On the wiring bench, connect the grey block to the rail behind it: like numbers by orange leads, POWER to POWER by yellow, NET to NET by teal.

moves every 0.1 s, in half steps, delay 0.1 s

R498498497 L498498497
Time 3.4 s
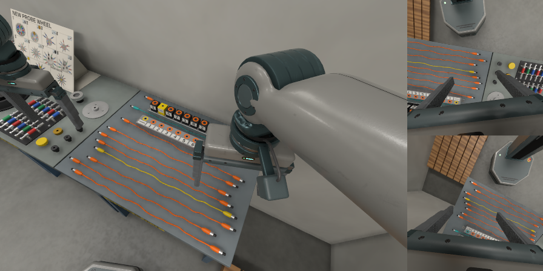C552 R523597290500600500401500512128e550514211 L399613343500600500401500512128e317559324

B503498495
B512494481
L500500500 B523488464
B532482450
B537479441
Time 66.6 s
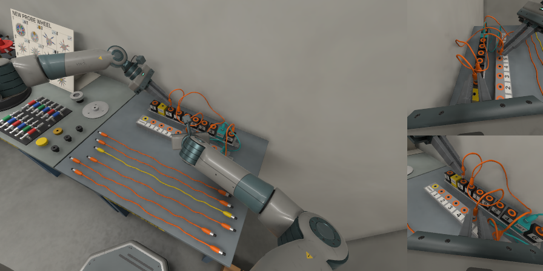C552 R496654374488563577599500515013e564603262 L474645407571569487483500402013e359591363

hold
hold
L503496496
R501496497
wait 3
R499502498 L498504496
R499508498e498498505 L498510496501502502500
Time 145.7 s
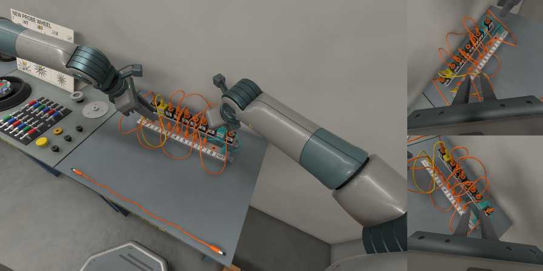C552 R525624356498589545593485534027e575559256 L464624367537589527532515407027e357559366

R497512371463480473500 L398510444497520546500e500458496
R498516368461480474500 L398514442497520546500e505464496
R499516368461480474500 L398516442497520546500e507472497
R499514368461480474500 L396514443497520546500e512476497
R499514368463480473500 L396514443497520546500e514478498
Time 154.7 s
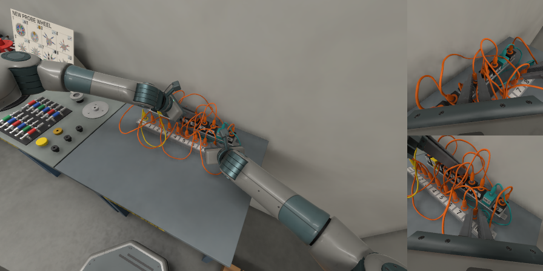C552 R525657359490569572599499515013e578588243 L505649393562569537551500414013e379586365

R497522499 L500520500
R497512499 L500512500
R497502499 L497500499
R497494499 L497494499
R497492499 L497490499
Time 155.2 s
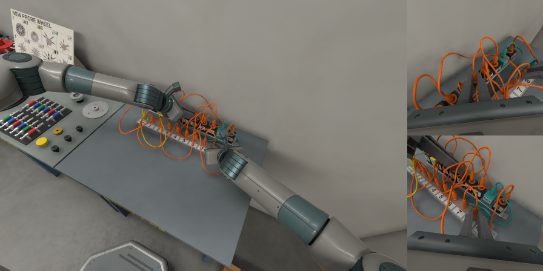C552 R525658360489569571599500515013e578589243 L505650393562570537551500414013e379587365

hold
hold
hold
L496496497
hold
hold
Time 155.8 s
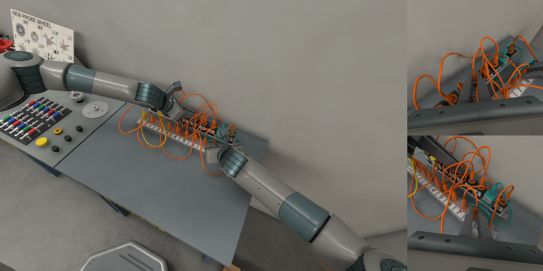C552 R525658360489570570599500515013e578588243 L505650393561571536551500414013e380586365

L496496497500500500500
R496492497500500500510 L496496497500500500510
R496492497502500499509 L496496497500500500509
hold
R498500496500500500500
hold
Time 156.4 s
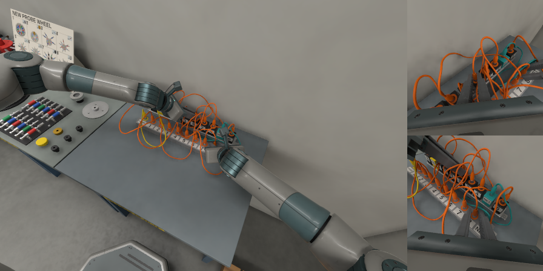C552 R525657360489570571599500515022e578588243 L505650393561571536551500414013e380586365

hold
hold
hold
R498492496 L495492498
R498474487 L488470494
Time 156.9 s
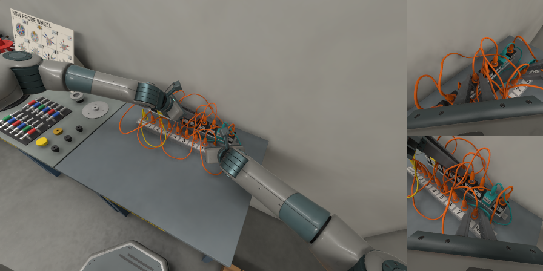C552 R525657360489570571599500515022e578587243 L505649392561570536551500414022e380586365

R501446479 L478442491
R505412469 L462418489
R508388465e519432469 L446406494e445442510
R509376467e519424469 L431408504e433438507
R509382467e516426468 L419418512e422442504
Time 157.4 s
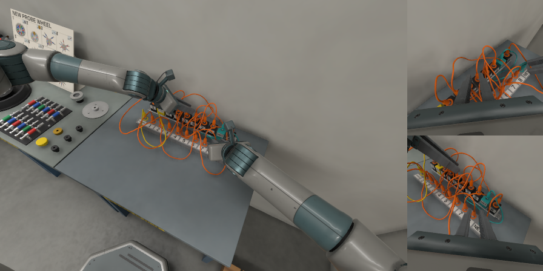C552 R527642355489570571599500515022e581581239 L498636391561570537551500414022e374579366

R512398464 L408432515500500500500e411458498
R515418457500500500538 L396446514500500500538e399468492
R519444447e507470468 L383460511e389474486
R519462442e511484439 L375472508e384482479
R519476438 L375480506e382484474
